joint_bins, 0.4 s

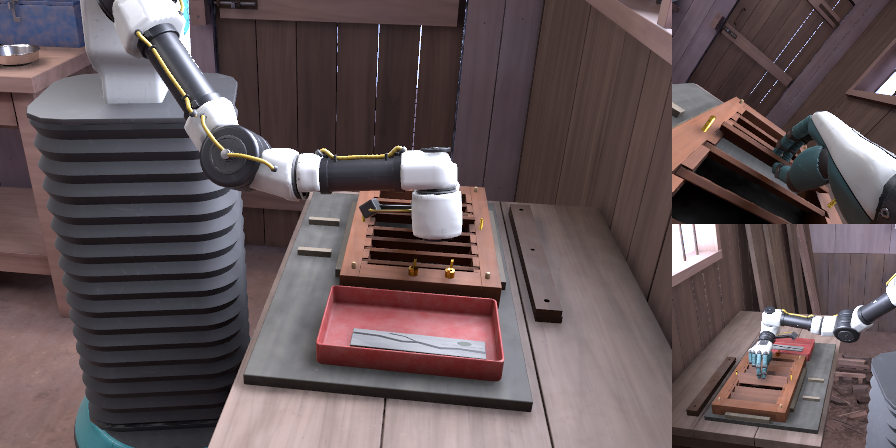R joints 33 34 63 102 -95 -85, 505 -284 74, 13 57 -81, 17 79 58, 3, tips 15 36 124, 24 53 125, 7 53 126, -10 42 56, -22 41 51. Torso joints 337. Base. Camera 247 -1334 603, 9 88 -46, 100 -9 1

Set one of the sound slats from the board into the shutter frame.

123 118 156 88 130 150 0 128 128 128 128 128 128 128 128 128 128 128 128 128 128 128 128 128 128 128
